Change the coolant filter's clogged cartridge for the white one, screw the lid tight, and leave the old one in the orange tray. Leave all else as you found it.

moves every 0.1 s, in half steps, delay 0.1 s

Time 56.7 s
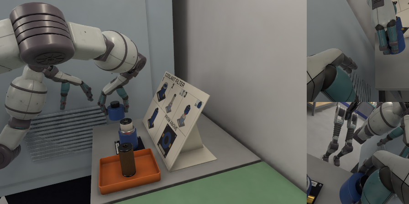C522 R449587459500600501401500487071t522511654i530603655m506602654e436501369 L401581472500600500426500433119t521514652i530370654m506370654e323619429

R511432476498464499500
R521444456498464499500
R529466440497464501500
R535486430497464501500e502494471
R536498428498464499500e505502463
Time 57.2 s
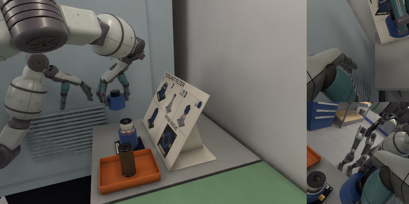C522 R454573449500600501411500455071t522511654i530603655m506602654e434493368 L400581472500600500426500433119t521514652i530370654m506370654e323619429

R536500428498464499500
R536500428498464499500
R534502432498464499500
R527514446498468499500
R519524462496476499500
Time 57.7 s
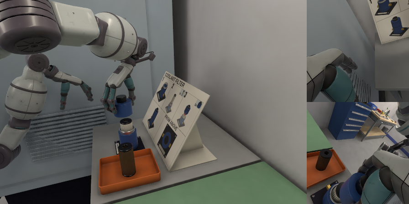C522 R464573430499600501431500428071t522511654i530603655m506602654e435492357 L401581472500600500426500433119t521514652i530370654m506370654e323619429

R509520482496486499500
hold
hold
hold
R500520496e503514493
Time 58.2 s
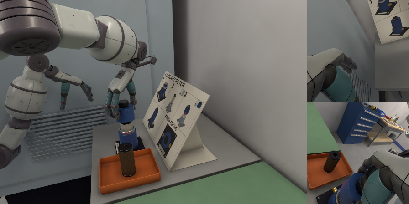C522 R466577427500600500437499422071t522511654i530603655m506602654e435493355 L401581472500600500426500433119t521514652i530370654m506370654e323619429

R498540493e507524494
R500548496t500518498
R500538500
R498528499
R498518499501504498500
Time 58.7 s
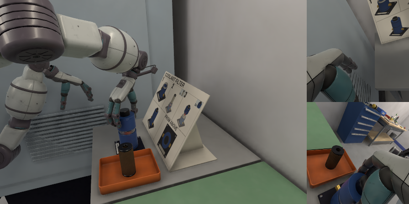C522 R466587426500600499437499422071t521511653i530603655m506602654e437497355 L401581472500600500426500433119t521514652i530370654m506370654e323619429

R498508499501524498500
R496504499502548501500
R496504499502572501500e505518470
R496502499502588501500
R496502500503594499500
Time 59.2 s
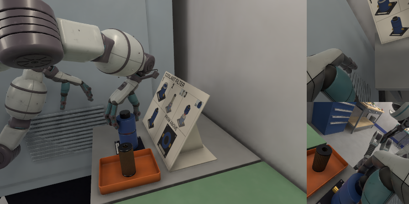C522 R465588426500600499411500454071t521509653i530601654m506600654e437500353 L401581472500600500426500433119t521514652i530370654m506370654e323619429

R496502500503596499500e498514420
R496502500502596501500
R496502500504596501500i499492500m501495500
R495502502504596500500
R497502503503596499500e477500397
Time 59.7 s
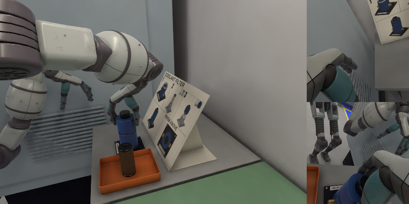C522 R465588427500600499409501541071t520509653i530601655m506600654e436502333 L401581472500600500426500433119t521514652i530370654m506370654e323619429

R497502503503596499500
R497502503503594499500
R497502503504590500500e468484420
R498502506504584500500t502519499
R498502506503574499500t501509500i500496500m500498500e474464460
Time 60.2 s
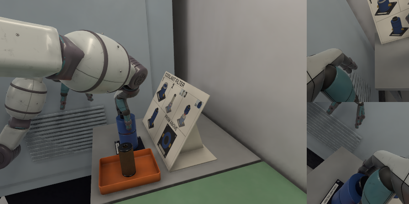C522 R465588427499600499472501596071t520509653i530601655m506600655e429499310 L401580472500600500426500433119t521514652i530370654m506370654e323619429

R498502506503564499500t501500500i500501500m500500499
R498500506503544499500m500501500
R497500503t501500500
Rt501501500i500502500m500502500
Rt501500500i500503500m500502500
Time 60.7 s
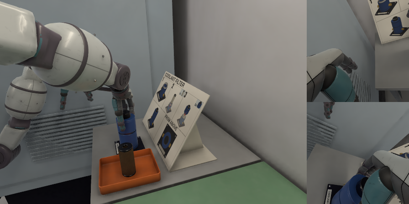C522 R465588428500600500512500599076t519505653i530601655m506601655e425488306 L400581472500600500426500433119t521514652i530370654m506370654e323619429

Rt501497500i500506500m500506500
Rt502494501i500509500m500510500
R500500500500496500500t502493501i500510500m500511500
R501502498500474500500t501497501
R501502496498450499500t500501500
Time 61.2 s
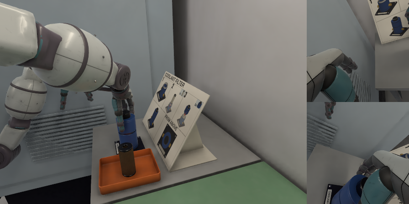C522 R465588428500600500508500600094t521499653i530613655m506613655e425489306 L400581472500600500426500433119t521514652i530370654m506370654e323619429

R504504495498432499500t500503500
R503500497499424502500
R501500498499418502500e530536556
R501500498499406502500
R501500498499396502500
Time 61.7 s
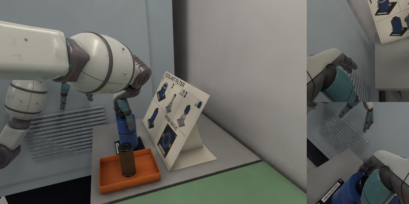C522 R465589427501600500443500582093t521501653i530615655m506615655e431501312 L401581472500600500426500433119t521514652i530370654m506370654e323619429

R502498501497392501500e530504614
R501500503496392500500
R501502503496394500500
R501500503496394499500e509496600
R501498503496392499500
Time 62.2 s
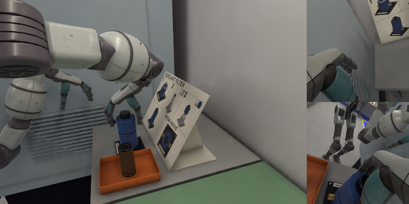C522 R465589426500600502400500497093t521501653i530615655m506615655e437502339 L401581472500600500426500433119t521514652i530370654m506370654e323619429

R502500501494392498500
R501498503494394498500e496482561
R499498502496394499500
R501498503497392497500e494476521
R501496503497392497500
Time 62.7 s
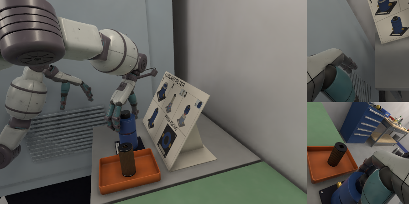C522 R466589427499600501449500414093t521501653i530615655m506615655e437499356 L401581472500600500426500433119t521514652i530370654m506370654e323619429

R499498502497394497500e493472489
R499500502499394497500
R499498502499392497500e492474452
R499498502499392497500
R500498500501394498500e491486422
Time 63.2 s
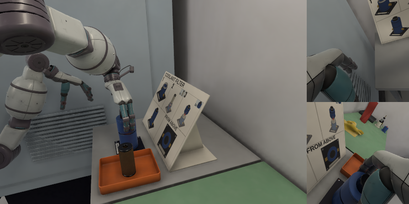C522 R466589427499600499546500411093t521501653i530615655m506615655e435492350 L401581472500600500426500433119t521514652i530370654m506370654e323619429

R500498500503394499500
R498500499503392499500e486504390
R497498501503392497500
R498498499503394499500e478530372
R497500497503396499500
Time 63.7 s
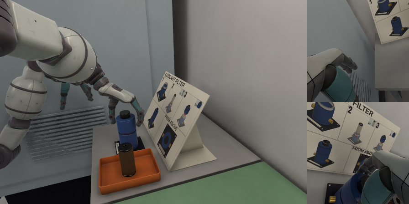C522 R465589428499600498600500491093t521501653i530615655m506615655e432491326 L401581472500600500426500433119t521514652i530370654m506370654e323619429

R499500497504402500500
R498498499504410500500m500499500
R498498499504420501500t500504500i500496500m500495500
R501500498504432501500t500507500i500493500m500492500
R503498499504460500500t500510500i500490500m500490500
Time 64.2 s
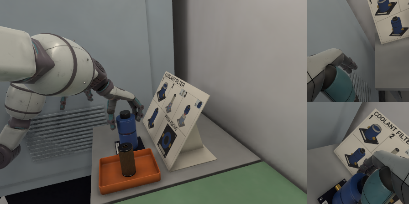C522 R465588427500600498573501568088t522503653i530612655m506612655e426498302 L401581472500600500426500433119t521514652i530370654m506370654e323619429

R502498501504486500500t500511500i500490500m500489500
Rt500510500i500489500m500489500
Rt500497500i500496500m500500499
R500500500500502500500t500504500i500498500m500499499
R500500500499524502500t500512499i500495499m500497499
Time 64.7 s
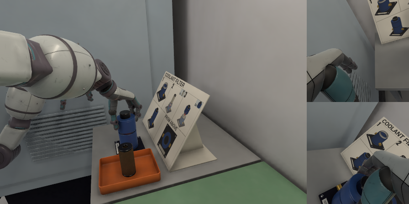C522 R465588427500600500565500576074t522508653i530602655m506603655e425499299 L401581472500600500426500433119t521514652i530370654m506370654e323619429

R500500500499550502500t501520499i500491499m500494499
R500500500500570500500t501518499i499490499e516492538
R501500503498584499500t501519499i499487499m500491499
R502500501498594499500t501518499e527470587
R502500501498600499500
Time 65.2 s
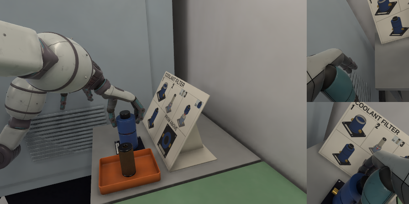C522 R465588427499600501596501528071t522512653i530602655m505603654e428496308 L401581472500600500426500433119t521514652i530370654m506370654e323619429

R500500500498604499500e526470619
R500500500496606499500
R500500500496608500500e519488620
R498500499497608501500
R498500499497606501500
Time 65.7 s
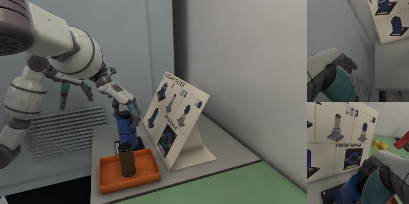C522 R466589427500600501576501436070t522512654i530602655m505603654e434490336 L401581472500600500426500433119t521514652i530370654m506370654e323619429

R497500501497606501500e509516578
R496500500497608503500
R496500500499608504500e507526550
R496500500499606502500
R496500500499606502500e508534514
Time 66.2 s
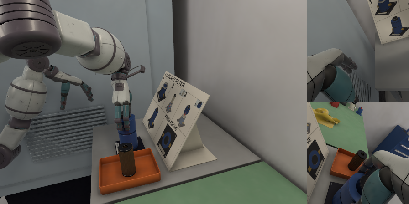C522 R466589426501600500486500401070t523511654i530602655m506603654e436494354 L401581472500600500426500433119t521514652i530370654m506370654e323619429

R496500500501606503500
R496500500501606503500t497518498
R497500503502606501500e504522461
R497500503502606501500
R497500501504606501500
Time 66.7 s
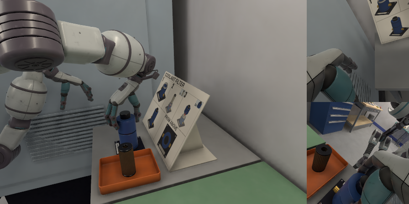C522 R466589426501600499409500458070t524511653i531602655m506602654e437501352 L401581472500600500426500433119t521514652i530370654m506370654e323619429

R497500503504606501500e495510411
R499500504504606501500
R499500504504606500500
R499500502503606499500e475498386
R501500503503606499500
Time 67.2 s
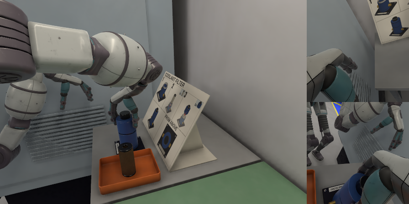C522 R465589426500600499416501555070t523510653i531601655m506602654e435502329 L401581472500600500426500433119t521514652i530370654m506370654e323619429

R501500503504600500500e467494400
R501500503505588498500
R501500503503580497500t498517499i499491500m501494500e472484438
R501500503501572498500t499507500i500496500m500498500
R501500503503564499500t501500500i500501500m500500499
